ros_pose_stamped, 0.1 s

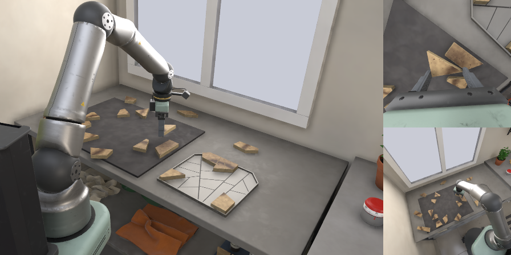R 549 -108 76, 0 0 -100, -96 -30 0, 77. Base. Camera -553 -440 685, 87 17 -46, 22 -97 6
pose: {position: {x: 0.5493, y: -0.1082, z: 0.0758}, orientation: {x: -0.805, y: 0.594, z: 0.001, w: 0.001}}
gripper: {position: 0.0769}
base: {forward: 0.0000, left: 0.0000, turn_left: 0.000}

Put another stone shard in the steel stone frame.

pose: {position: {x: 0.5261, y: -0.1239, z: 0.0785}, orientation: {x: -0.877, y: 0.481, z: 0.000, w: 0.001}}
gripper: {position: 0.0670}
base: {forward: 0.0000, left: -0.0001, turn_left: 0.000}
